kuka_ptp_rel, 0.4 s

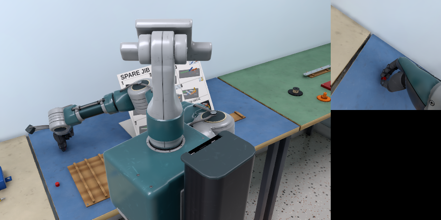R joints 84 9 -104 62 52 -67 86, 704 11 819, 1 -1 -100, 94 -33 1, 6, tips 15 36 125, 24 55 126, 6 59 126, -10 41 61, -21 40 55. Torso joints 646. Base. Camera -350 329 1615, 66 -54 -53, -64 -76 -2

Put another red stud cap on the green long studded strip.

PTP_REL {A1 4.70, A2 3.50, A3 3.22, A4 6.50, A5 2.21, A6 -5.48, A7 -1.58}
GRIP(0.0)
